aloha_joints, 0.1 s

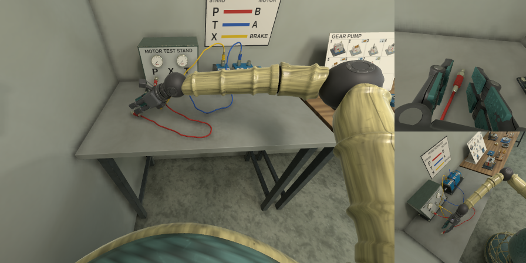R joints 103 5 80 99 96 23 7, 610 434 920, 2 83 -55, 100 -2 0, 36. Torso joints 469. Camera 129 23 1321, 69 20 -70, 28 -96 0
[1.805, 0.087, 1.390, 1.719, 1.680, 0.401, 0.114, 0.32, 0.469]

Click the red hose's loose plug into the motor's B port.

[1.834, 0.057, 1.341, 1.739, 1.377, 0.377, 0.495, 0.24, 0.469]
